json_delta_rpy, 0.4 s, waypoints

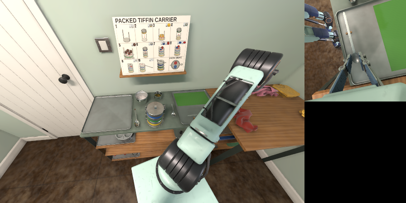R 262 -464 71, 9 32 -94, 97 -25 1, 25. Base. Head -20 48. Camera -6 108 688, 63 -23 -74, -34 -94 0

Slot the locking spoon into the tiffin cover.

{"arm": {"position": {"x": 48.6, "y": 114.2, "z": 89.5}, "rotation": {"roll": 0.5, "pitch": 0.3, "yaw": 0.6}, "grip": 0.11}}
